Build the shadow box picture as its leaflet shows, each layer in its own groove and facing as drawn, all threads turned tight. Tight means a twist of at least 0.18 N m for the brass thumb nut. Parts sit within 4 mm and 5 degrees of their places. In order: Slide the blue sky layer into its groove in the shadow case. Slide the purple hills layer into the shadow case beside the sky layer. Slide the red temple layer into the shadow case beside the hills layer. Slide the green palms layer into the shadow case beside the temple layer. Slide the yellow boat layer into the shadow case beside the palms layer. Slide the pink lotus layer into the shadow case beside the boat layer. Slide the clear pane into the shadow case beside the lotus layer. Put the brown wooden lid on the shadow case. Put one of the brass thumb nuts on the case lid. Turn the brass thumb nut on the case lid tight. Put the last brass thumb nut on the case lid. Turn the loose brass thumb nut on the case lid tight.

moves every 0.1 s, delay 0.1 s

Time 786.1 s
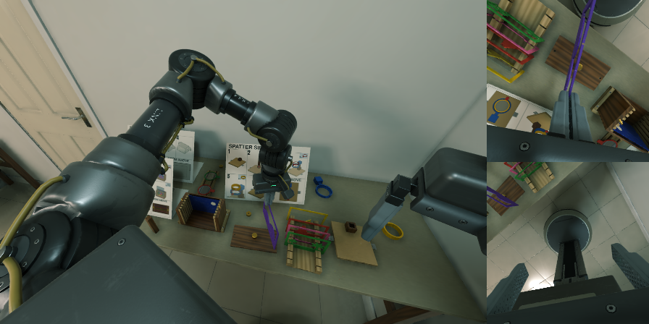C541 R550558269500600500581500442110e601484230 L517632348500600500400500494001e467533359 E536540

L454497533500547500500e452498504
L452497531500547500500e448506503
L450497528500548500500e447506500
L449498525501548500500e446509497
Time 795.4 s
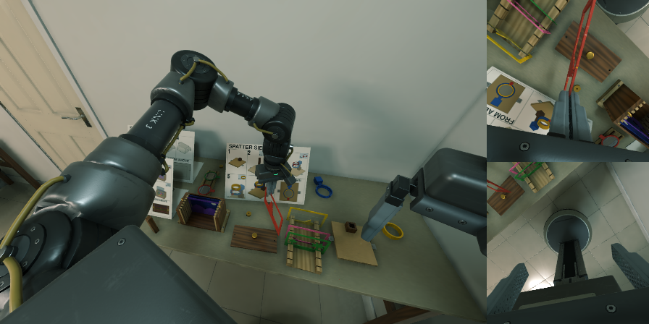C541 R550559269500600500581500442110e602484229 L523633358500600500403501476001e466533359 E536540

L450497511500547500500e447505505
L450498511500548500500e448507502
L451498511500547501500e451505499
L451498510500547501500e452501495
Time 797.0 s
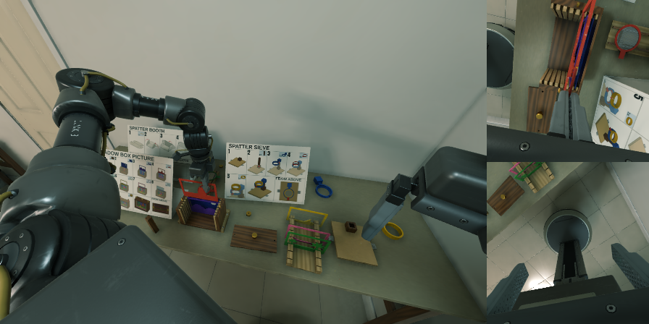C541 R550558269500600500581500442110e601484229 L461635371500600500522500598001e408541353 E536540

L500515500500499501500e501511503
L501514501e501512503
L500516500
L500518500e500513502
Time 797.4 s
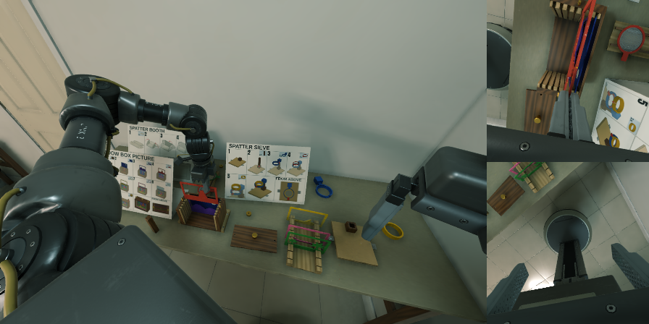C541 R550558269500600500581500442110e602484229 L461641371500600500521500598001e409545355 E536540

L500526500e501519503
L500536500e503526504
L500541500e505528504
L500540500
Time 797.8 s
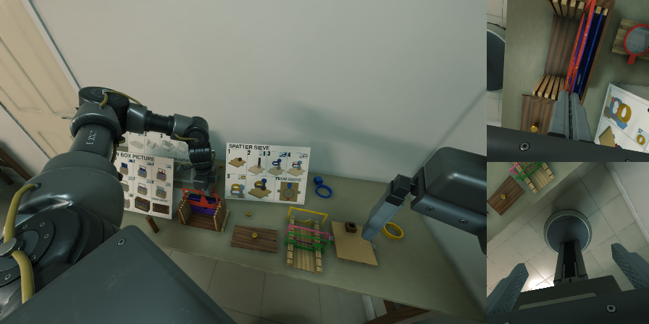C541 R550559269500600500581500442110e602484230 L461652371500600500521500598001e411553356 E536540

L500531500
L500521499500500499500
L500511499
hold
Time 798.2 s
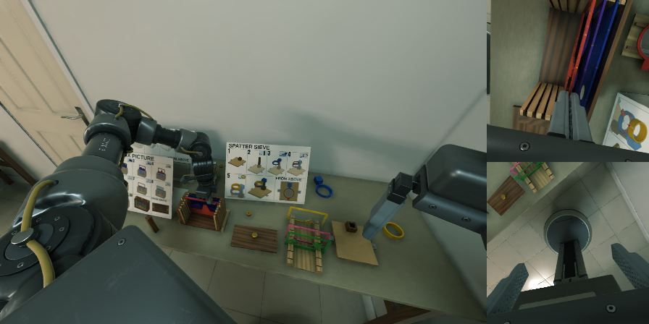C541 R550558269500600500581500442110e601484229 L461665371499600500521500598001e413561357 E536540

hold
hold
L500500500500500500515
hold
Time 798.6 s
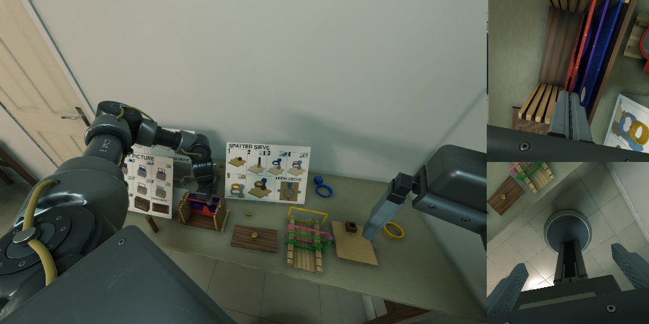C541 R550558269500600500581500442110e601484229 L461667371500600500521500598001e413561357 E536540

hold
hold
L502493500500499500500
L505478499500496500500
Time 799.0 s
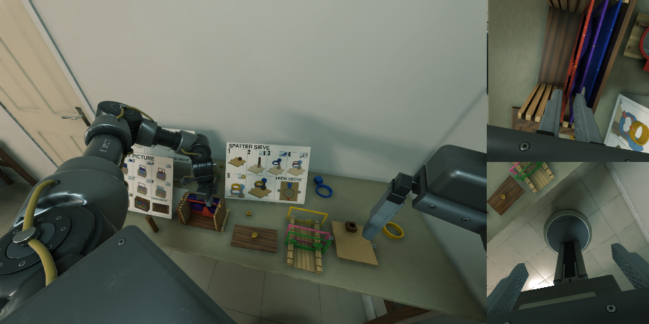C541 R550558269500600500581500442110e601484229 L461666371500600500521500598016e413561357 E536540

L517472497500485500500
L534476492500468500500
L547486488500457501500
L552495486500453501500e546501513
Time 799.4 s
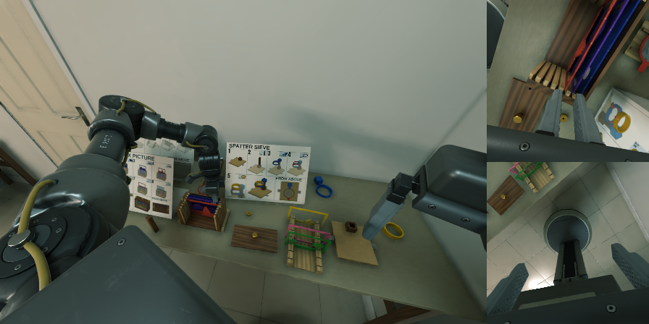C541 R550558269500600500581500442110e602484229 L471656369500600500488500599016e417558359 E536540

L551500484500452500504e548503511
L550501481500451500500
L547502477500452500500
L546502475500452499500
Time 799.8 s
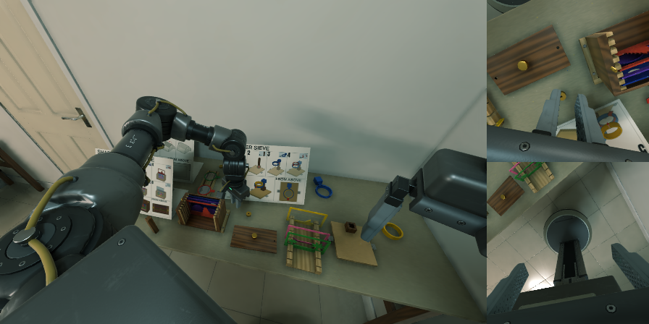C541 R550559269500600500581500442110e601484229 L490657362499600500432500573020e436560363 E536540

L546502476500452499500
L547502476500451500500e551506497
L548502478500451500500e552497495
L549502480500451500500e551501492
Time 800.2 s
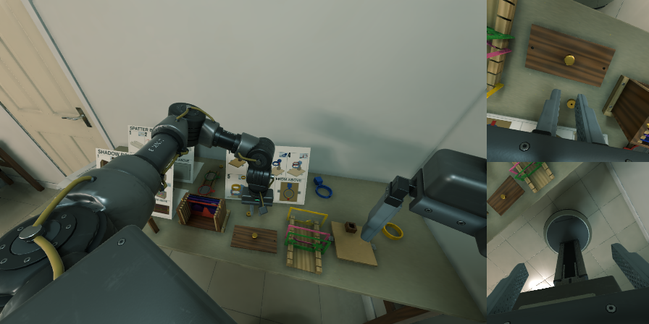C541 R550559269500600500581500442110e602484229 L513658351500600500400500501020e457565363 E536540

L548502481500452500500e551503488
L548501481500452500500e551502485
L547502481500452500500e547505483
L547503481500452500500e547503480
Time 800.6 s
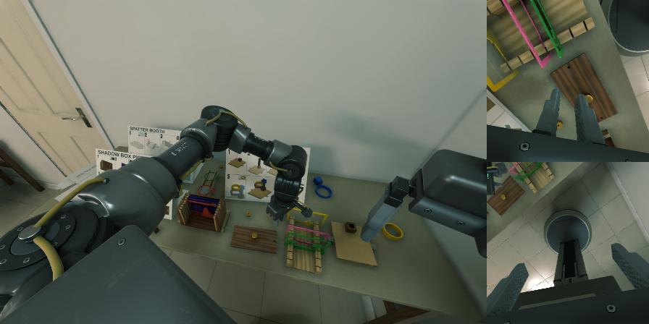C541 R550559269500600500581500442110e602484230 L534659342500600500424499435020e479565358 E536540

L542502483501458500500e540503480
L532501488501468500500e530505483
L519501492500480499500e517505490
L508500497500492499500
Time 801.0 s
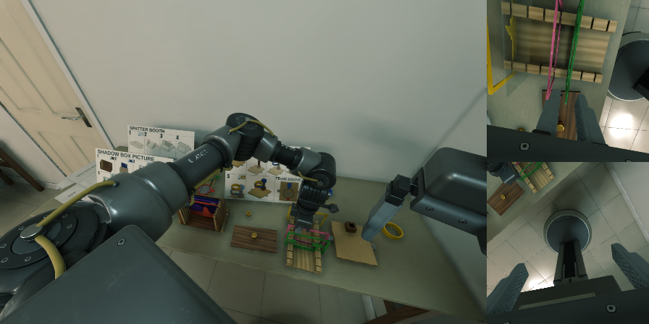C541 R550559269500600500581500442110e601484230 L550660336499600500471500404020e496567350 E536540

hold
hold
L500499500500500500500
hold
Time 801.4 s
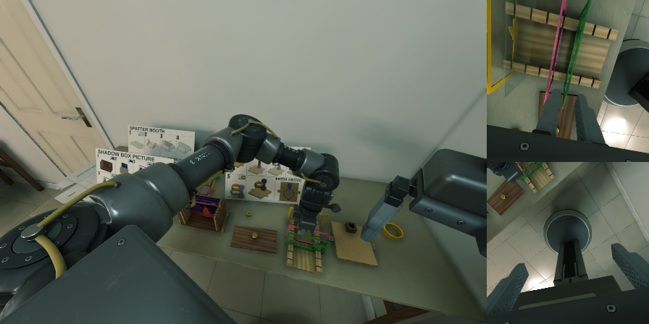C541 R550559269500600500581500442110e602484229 L552660335500600500474500403020e498567349 E536540

hold
hold
L499512501
L499524501
